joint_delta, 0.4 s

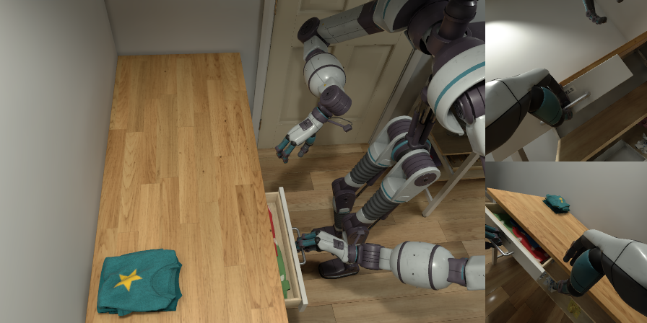R joints 41 43 -80 139 -1 -82 68, 383 -2 907, 13 4 -99, 93 33 13, 50, tips 22 23 153, 30 93 154, 6 93 154. L joints -20 47 -31 102 -119 -40 150, 379 273 718, 74 -19 -64, -62 16 -77, 0, tips 23 -46 152, 30 -67 152, 6 -61 152. Torso joints 565. Base. Camera 726 865 2019, -11 -60 -79, -99 11 5

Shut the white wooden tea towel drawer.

R499501500500500502501501t500500500i500499500m500499500 L536495499491514528498500t501485495i500504499m500500499 B500500500
